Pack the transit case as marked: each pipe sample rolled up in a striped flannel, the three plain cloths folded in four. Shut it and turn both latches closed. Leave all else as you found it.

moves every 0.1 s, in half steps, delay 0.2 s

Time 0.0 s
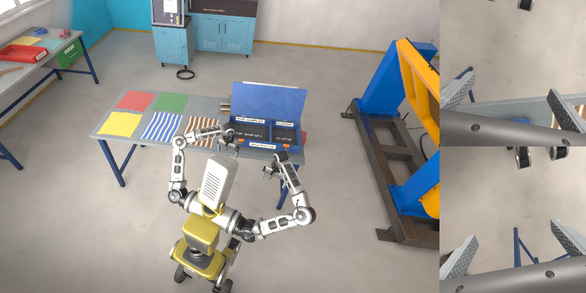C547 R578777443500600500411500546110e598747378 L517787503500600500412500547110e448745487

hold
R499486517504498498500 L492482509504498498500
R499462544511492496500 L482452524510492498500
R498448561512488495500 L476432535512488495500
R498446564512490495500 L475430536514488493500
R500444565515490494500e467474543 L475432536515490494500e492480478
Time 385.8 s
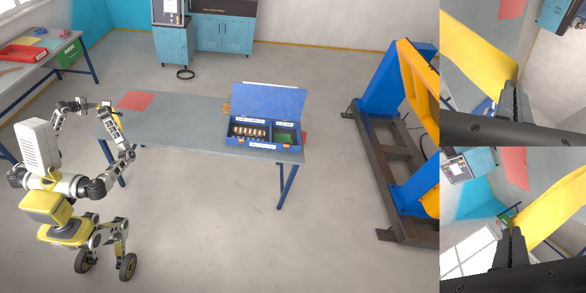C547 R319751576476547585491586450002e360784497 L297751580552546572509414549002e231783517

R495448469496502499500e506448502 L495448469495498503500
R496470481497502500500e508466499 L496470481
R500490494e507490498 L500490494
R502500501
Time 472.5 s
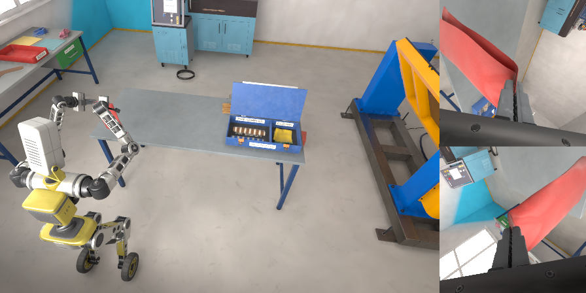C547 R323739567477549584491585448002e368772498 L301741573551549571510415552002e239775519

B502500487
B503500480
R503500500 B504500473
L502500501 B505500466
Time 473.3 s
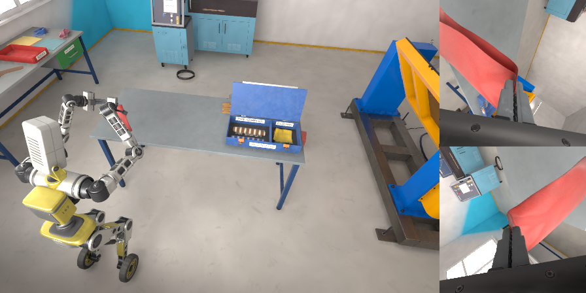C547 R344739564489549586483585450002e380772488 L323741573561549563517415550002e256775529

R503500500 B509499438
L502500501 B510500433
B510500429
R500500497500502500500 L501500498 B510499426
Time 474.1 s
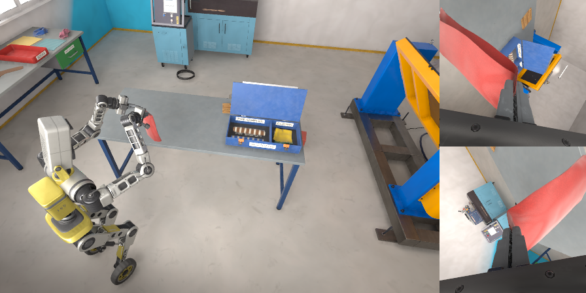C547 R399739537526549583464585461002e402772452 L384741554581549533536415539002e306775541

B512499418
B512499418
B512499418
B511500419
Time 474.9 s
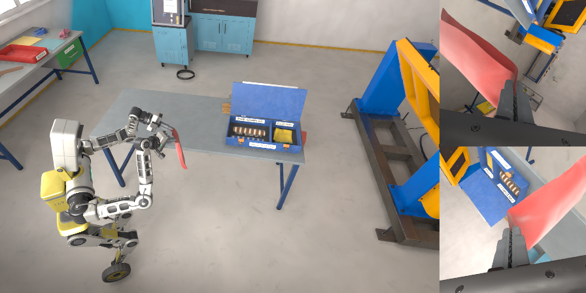C547 R444739480563549560450585483002e406772404 L439741501586549490550415517002e365775528

B509499435
B509500439
R500500500 B508500444
B507500450
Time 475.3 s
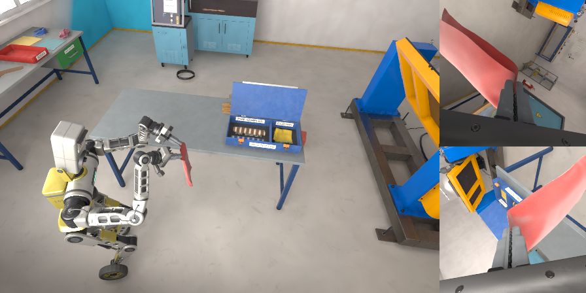C547 R454740450574549546447585494002e400772384 L453741472582549472553415506002e385775514

L499500502 B506499456
B505500462
R500500503 B505500469
L500500503 B504500475
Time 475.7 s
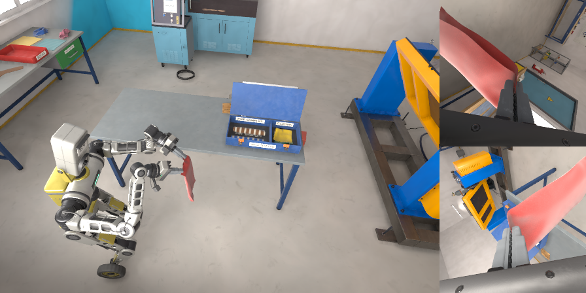C547 R457740428580549534447585502002e394772372 L459741450577549460553415498002e398775503

B503500482
B501500489
L499498504
B502500499
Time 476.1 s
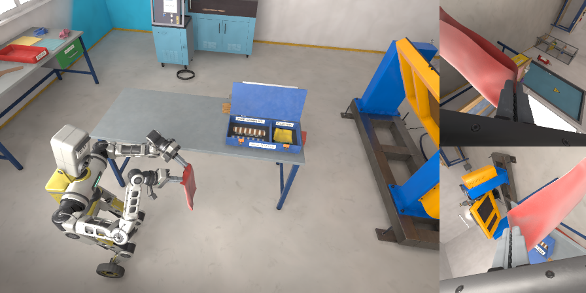C547 R457740418582549529447585506002e392772367 L461741440574549455553415494002e402775498

L500500500 B506500500
B511500500
L501502498 B515500500
R502500501 B519500500
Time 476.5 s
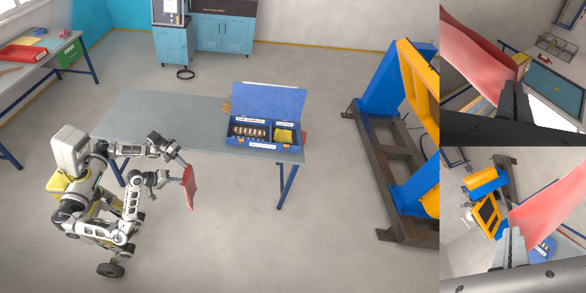C547 R459739417582549528447585506002e394772367 L463741440574549454552415494002e405775497

B524500500
R502500501500498500500 B528500500
B531500500
B535500500
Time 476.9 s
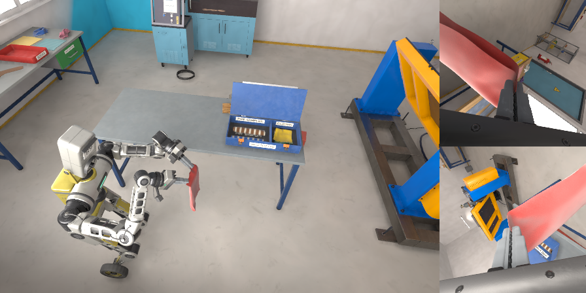C547 R468739417582549528447585506002e404772366 L472741439574549454552415494002e415775497

B539500501
B543500501
B546500500
B549500500
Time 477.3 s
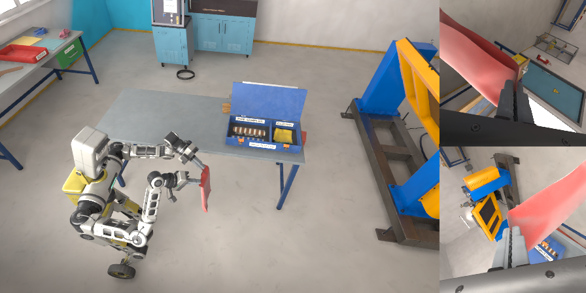C547 R484739416582549529447585505002e421772365 L488741438574549455553415494002e432775495

B552500501
B555500501
B558500500
B561500500
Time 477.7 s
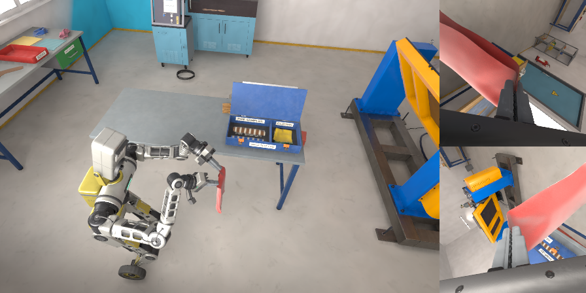C547 R506739414582549529447585505002e444772363 L511741436574549455553415494002e455775494

B564500501
B566500501
B567500501
B568500501
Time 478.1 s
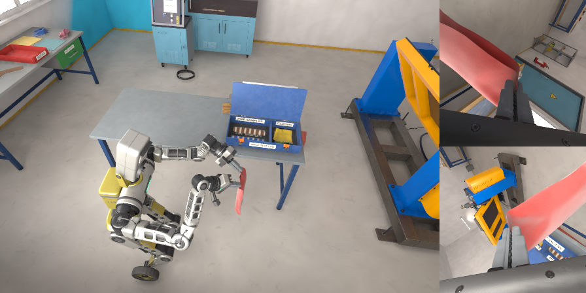C547 R534739412582549529447585505002e473772361 L538741434574549455553415494002e483775492

B570500500
B572500500
B573500501
B573500501
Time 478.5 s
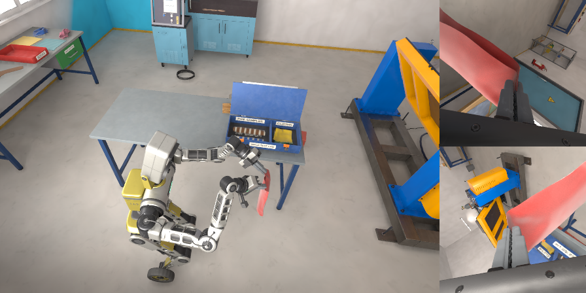C547 R565739410582549529447585505002e504772359 L569741432574549455553415494002e514775489

B574500501
B574500501
B574500501
B574500500
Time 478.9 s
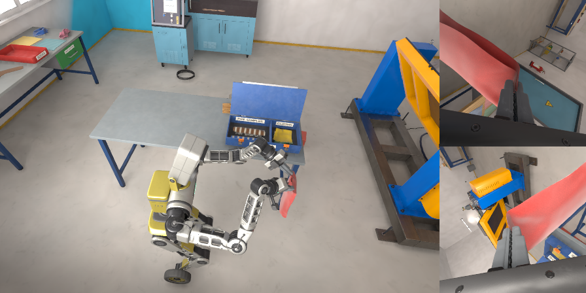C547 R598739408582549530447585505002e537772357 L602741430575549455553415494002e546775487

B573500500
B572500501
B571500501
B570500501
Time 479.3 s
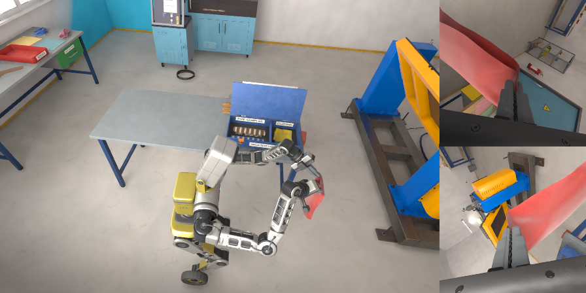C547 R631739406582549530447585505002e569772354 L634741428575549455553415495002e579775485

B569500500
B567500500
B565500501
B562500501
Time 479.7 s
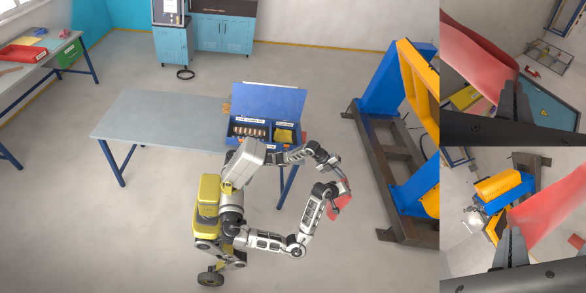C547 R662739404582549530447585504002e600772352 L665741426575549455553415495002e609775483

B560500501
B558500500
B555500500
B551500501
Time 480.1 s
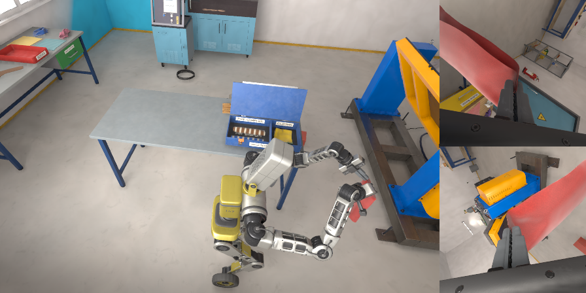C547 R689739403582549530447585504002e627772351 L693741425575549456553415495002e636775481

B548500501
B545500500
B542500500
B538500500
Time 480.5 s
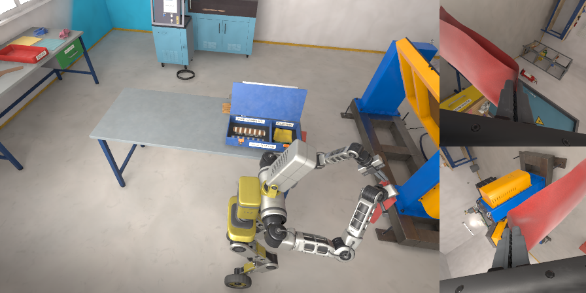C547 R711739401582549530447585504002e649772349 L715741423575549456553415495002e658775480

B534500501
B530500501
B526500500
B522500500
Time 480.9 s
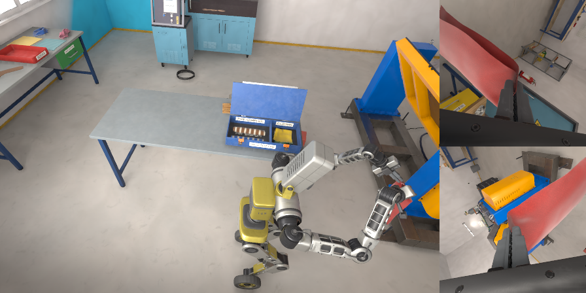C547 R728739401582549530447585504002e665772349 L732741422575549456553415495002e673775479

B518500500
B514500500
B510500500
B505500500
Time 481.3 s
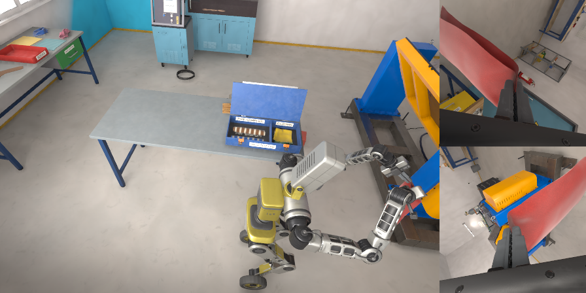C547 R737739400582549530447585504002e673772348 L741741422575549456553415495002e682775479

B502500501
B501500506
B502500512
B503500519
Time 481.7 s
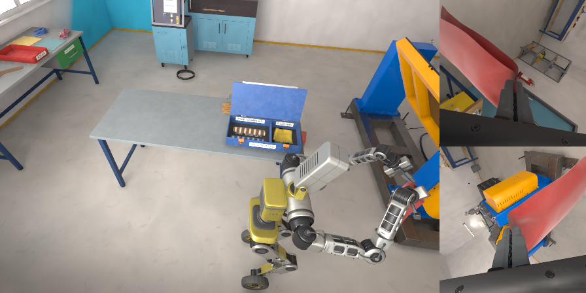C547 R739739400582549531447585504002e675772349 L743741422575549456553415495002e683775479

B505501526
L500500503 B506501533
R500502503 B507500539
B508500545
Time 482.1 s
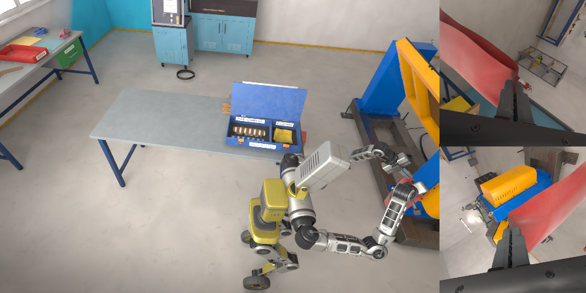C547 R742739410579549536447585501002e682772355 L744741432578549461553415499002e680775486

B509500551
R500500503 B510501556
B510501561
L499500502 B511501565
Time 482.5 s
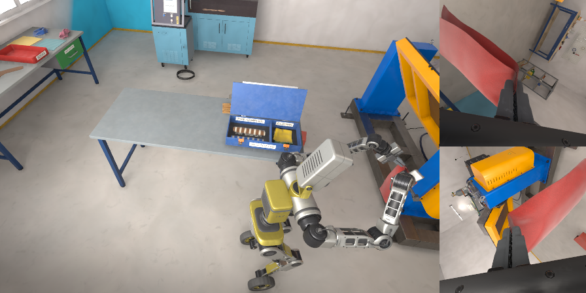C547 R745740432573549547448585493002e695772370 L744741455583549473553415506002e672775499

B512500569
B513500573
L502500501 B513501576
R499500502 B513501578
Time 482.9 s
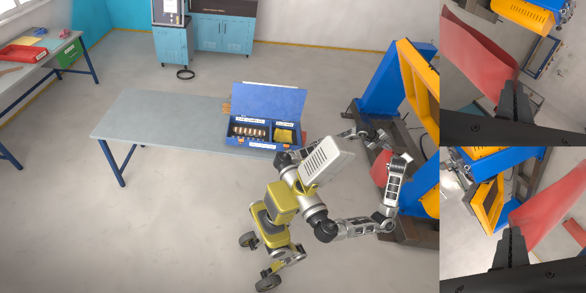C547 R745740464562549561450585482002e709772393 L739741485587549490550415517002e659775514

B514501580
L498500499500498500500 B514501582
B514501582
B514501582
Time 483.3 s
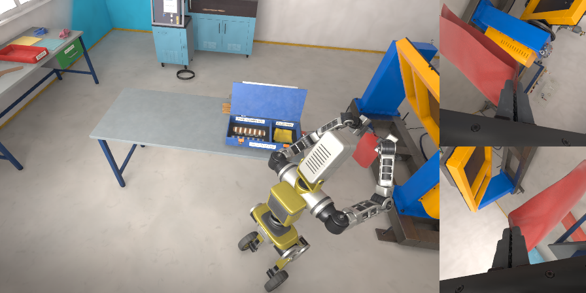C547 R735740500545549574456585471002e718772423 L725741519586549512544415529002e640775528

B515501582
B515501581
B514501580
B513501578
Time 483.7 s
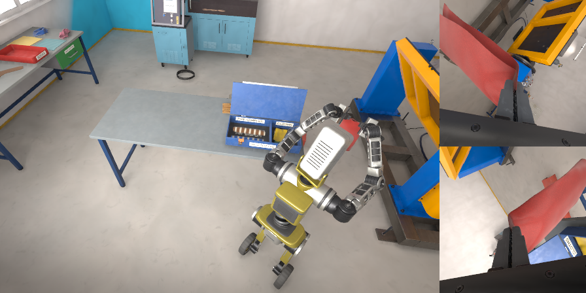C547 R717740534525549583465585461002e719772455 L702741550580549534536415539002e618775537

B513501575
B512501571
B512501568
B511501564
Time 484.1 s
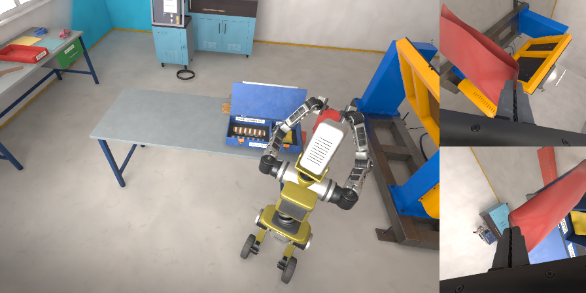C547 R692740560505549587475585453002e714772484 L674741572570549552525415546002e595775540

B510501559
B509500554
R501498498 B509500549
L503500500 B508500543
